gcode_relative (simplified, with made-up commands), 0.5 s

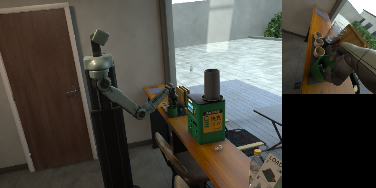R -227 593 81, 0 0 -100, -87 50 0, 12, tips 22 34 129, 24 78 131, 8 52 90, -13 48 80. Base. Camera 1691 22 881, -94 14 -31, 18 98 -11

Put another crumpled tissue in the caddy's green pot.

G91 G1 X50.4 Y-22.9 Z23.3 A0.1 B0.1 C-8.9 S27.3
M100 (thumb) -0.2 -10.9 0.7
M100 (index) -1.7 12.3 0.1
